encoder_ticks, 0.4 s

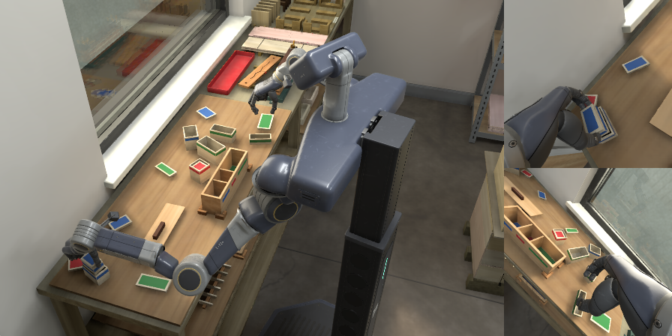R joints 87 71 -70 104 83 -77 -13, 443 -360 1031, 0 0 -100, 91 42 0, 43, tips 15 17 125, 23 76 125, 7 76 125, -10 41 66, -22 39 60. L joints 50 56 -42 54 55 -71 -27, 607 422 898, -5 -10 -99, -98 17 3, 55, tips 15 -12 124, 24 -82 125, 7 -82 125, -10 -43 55, -22 -42 51. Torso joints 601. Base. Camera -354 1054 2117, 40 -65 -64, -86 -51 -2
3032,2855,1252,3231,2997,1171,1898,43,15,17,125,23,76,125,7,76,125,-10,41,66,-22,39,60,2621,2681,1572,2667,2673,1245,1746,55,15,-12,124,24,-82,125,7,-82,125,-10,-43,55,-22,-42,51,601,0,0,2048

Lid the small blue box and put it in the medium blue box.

3032,2855,1252,3230,2997,1171,1898,43,15,18,125,24,76,125,7,75,125,-10,41,66,-21,39,59,2642,2641,1556,2731,2634,1276,1753,41,16,-34,121,23,-71,124,6,-71,123,-10,-43,55,-22,-42,51,601,0,0,2048
